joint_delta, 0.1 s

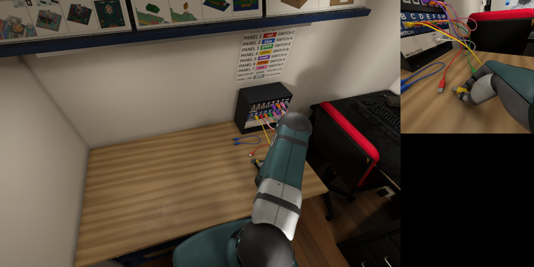R joints 40 75 110 -60 58, 492 -315 813, 70 8 -71, 12 -99 0, 3, tips 16 33 124, 16 57 126, 6 43 68. Torso joints 775. Base. Head -15 49. Camera 15 153 1725, 64 -17 -75, -26 -97 0

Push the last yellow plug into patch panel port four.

R500566475375600498t500505499i501495498m500500501 B500500500
